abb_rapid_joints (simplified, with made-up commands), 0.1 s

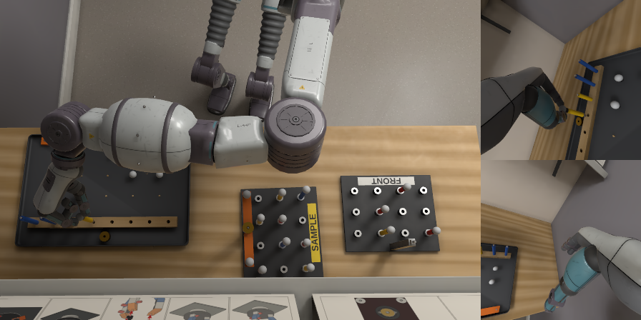R joints 119 64 -42 99 -112 103 -146, 735 -474 316, 0 0 -100, 98 -20 0, 119, tips 21 -14 152, 30 130 154, 6 130 155. L joints 139 10 -96 93 55 -82 54, 816 -164 126, 26 34 -90, -90 43 -9, 2, tips 20 -43 152, 24 -75 155, 9 -56 78. Torso joints 286. Camera 854 236 1154, -26 -7 -96, -29 96 0
T_ROB_R: MoveAbsJ [119.4,64.4,-42.5,99.4,-112.4,102.8,-145.8], v10, fine, tool0;
T_ROB_R: g_MoveTo 119.0;
T_ROB_R: Set_thumb [21.3,-13.6,151.9];
T_ROB_R: Set_index [29.9,129.6,153.6];
T_ROB_R: Set_middle [5.7,130.3,154.5];
T_ROB_L: MoveAbsJ [139.1,9.9,-95.9,92.6,54.5,-81.8,53.8], v10, fine, tool0;
T_ROB_L: g_MoveTo 1.6;
T_ROB_L: Set_thumb [20.2,-43.3,152.4];
T_ROB_L: Set_index [23.7,-74.9,154.7];
T_ROB_L: Set_middle [9.1,-55.7,78.3];
Set_torso [285.9];

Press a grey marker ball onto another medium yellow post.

T_ROB_L: MoveAbsJ [139.1,9.9,-95.9,92.6,54.5,-81.9,53.9], v10, fine, tool0;
T_ROB_L: g_MoveTo 0.0;
T_ROB_L: Set_thumb [23.2,-61.5,146.3];
T_ROB_L: Set_index [26.8,-55.7,148.3];
T_ROB_L: Set_middle [9.1,-55.7,78.1];
